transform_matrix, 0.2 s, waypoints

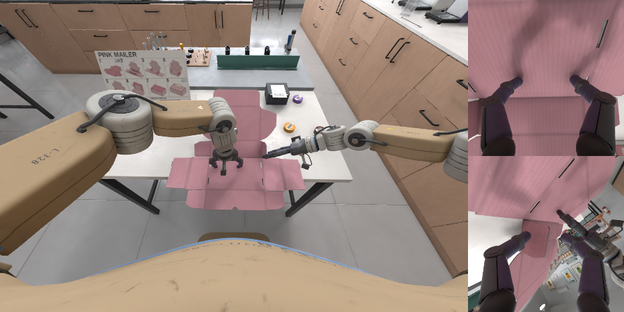R 448 -140 72, 12 81 -57, -64 51 58, 50, tips 0 -34 146, 0 33 146. L 425 29 18, 14 -1 -99, 1 100 -1, 80, tips 0 49 146, 0 -48 146. Base. Head 0 56. Camera 90 -2 594, 56 0 -83, 0 -100 0
right matrix: -0.760 -0.638 0.123 0.448 -0.293 0.505 0.812 -0.140 -0.580 0.581 -0.571 0.072; gripper: 0.050; thumb: 0.000 -0.034 0.146; index: 0.000 0.033 0.146
left matrix: -0.991 0.011 0.135 0.425 0.010 1.000 -0.011 0.029 -0.135 -0.010 -0.991 0.018; gripper: 0.080; thumb: 0.000 0.049 0.146; index: 0.000 -0.048 0.146
base: 0.000 0.000 0.000
head: 0.002 0.976

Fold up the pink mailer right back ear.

right matrix: -0.760 -0.638 0.122 0.449 -0.293 0.504 0.812 -0.140 -0.580 0.582 -0.570 0.071; index: 0.000 0.034 0.147
left matrix: -0.990 0.010 0.138 0.425 0.011 1.000 0.002 0.031 -0.138 0.003 -0.990 0.010; gripper: 0.079; thumb: 0.000 0.048 0.146; index: 0.000 -0.048 0.147
head: 0.002 0.975
